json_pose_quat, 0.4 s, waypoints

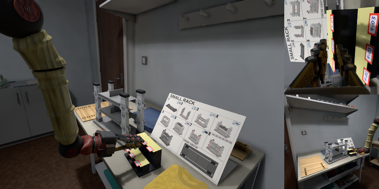R 682 205 113, 96 -10 -27, -27 3 -96, 19. Base. Camera 370 -264 514, 56 78 -29, 82 -58 1
{"arm": {"position": [0.682, 0.205, 0.113], "rotation": [0.403, -0.534, 0.593, -0.449], "gripper": 0.019}, "base": [0.000, 0.000, 0.000]}

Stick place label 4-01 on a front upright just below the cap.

{"arm": {"position": [0.692, 0.204, 0.109], "rotation": [0.423, -0.522, 0.577, -0.464]}}
